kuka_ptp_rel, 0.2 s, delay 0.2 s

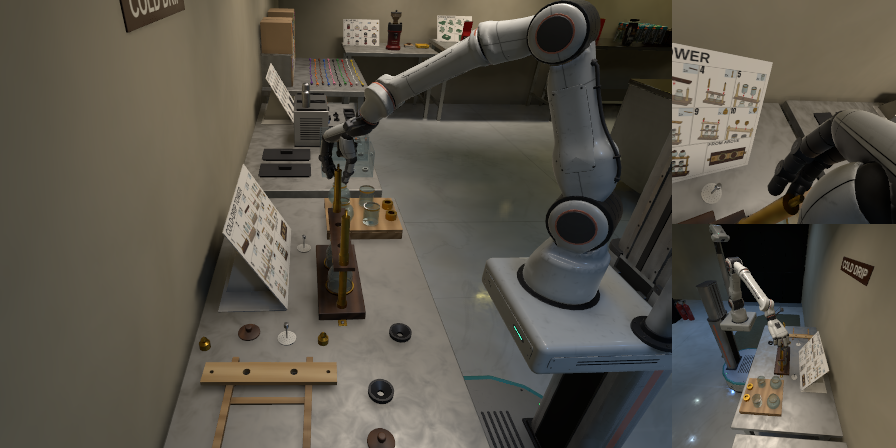R joints 44 16 106 -17 25 8, 526 -439 304, -1 -1 -100, 65 -76 0, 31, tips 21 41 177, 34 92 178, 9 92 178, -14 57 94, -30 56 84. Torso joints 553. Base. Camera 618 702 840, -7 -85 -53, -100 6 3

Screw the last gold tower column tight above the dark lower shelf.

PTP_REL {A1 1.87, A2 0.94, A3 -1.40, A4 11.64, A5 3.19, A6 -19.39}
GRIP(30.2)
